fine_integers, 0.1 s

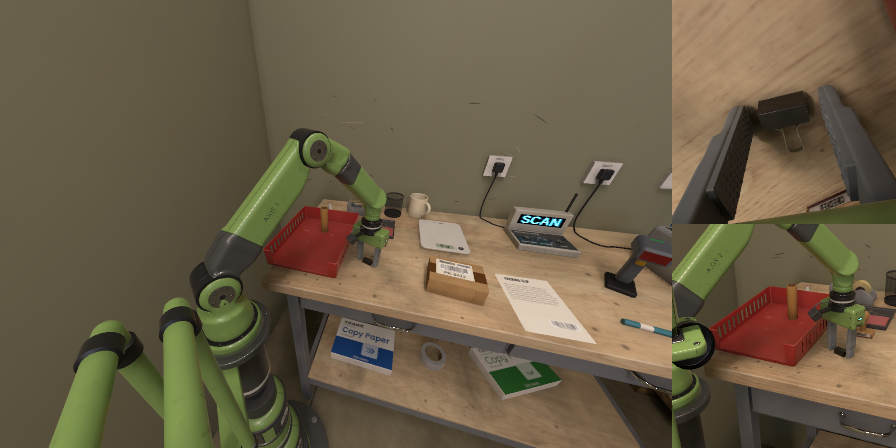R 441 66 6, 0 0 -100, -37 93 0, 50. Camera 45 -402 511, 43 75 -51, 87 -50 0
44053,6631,601,5963,-30816,-62,5026

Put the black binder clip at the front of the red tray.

44056,6609,627,5964,-30816,-62,1026
